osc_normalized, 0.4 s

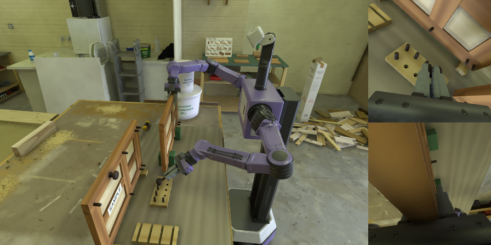R 554 13 284, 0 38 -92, -100 0 0, 28. L 514 449 113, 75 26 -61, 48 -85 23, 9. Base. Camera 358 1207 866, 9 -86 -51, -99 -10 0

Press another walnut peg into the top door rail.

[0.000, 0.000, 0.000, 0.000, 0.000, 0.000, 0.61, -0.108, -0.277, -0.115, 0.083, -0.417, -0.162, 1.00, 0.000, 0.000, 0.000]
